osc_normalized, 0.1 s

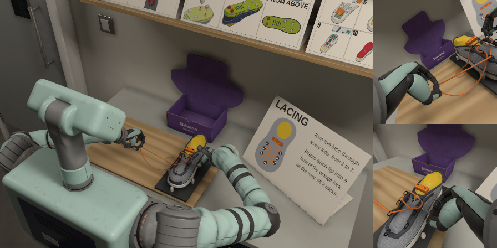R 518 -46 97, -23 59 -77, 97 14 -18, 3, tips 14 28 90, 15 51 92, 5 36 62. L 464 180 120, 15 -23 -96, -99 -3 -14, 0, tips 15 -34 91, 16 -43 92, 5 -38 52. Base. Camera -366 -492 1150, 66 37 -65, 49 -87 0

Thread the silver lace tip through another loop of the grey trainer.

[0.000, 0.002, 0.000, 0.000, 0.000, 0.000, 0.93, 0.000, 0.000, 0.000, 0.000, 0.000, 0.000, 0.000, 0.000, 0.000, 0.000, -0.004, -0.001, 0.000, 0.000, 0.000, 0.99, 0.000, 0.000, 0.000, 0.000, 0.000, 0.000, 0.000, 0.000, 0.000, 0.000, 0.000, 0.000]
